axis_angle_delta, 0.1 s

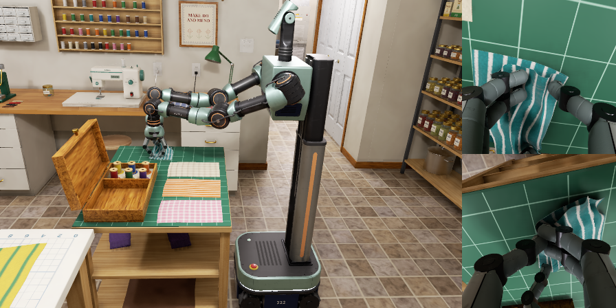R 665 -47 909, 1 21 -98, -99 14 2, 0, tips 0 0 143, 12 7 146, -12 13 145. L 650 43 881, 0 -3 -100, 99 11 0, 22, tips 0 19 145, 12 -20 146, -12 -21 146. Base. Camera 413 1663 1582, -7 -92 -40, -100 6 3

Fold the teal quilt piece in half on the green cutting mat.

right position: -0.1 0.0 0.2; thumb: 0.0 0.7 -0.4; index: 0.0 -0.7 -0.4; middle: 0.0 -0.5 -0.2
left position: 0.0 0.3 1.3; rotation: -1.00 0.05 0.01 1.5; gripper: 2.8; thumb: 0.0 0.6 0.0; index: 0.0 -0.3 0.0; middle: 0.0 -0.3 0.0
base: 0.0 0.0 0.0
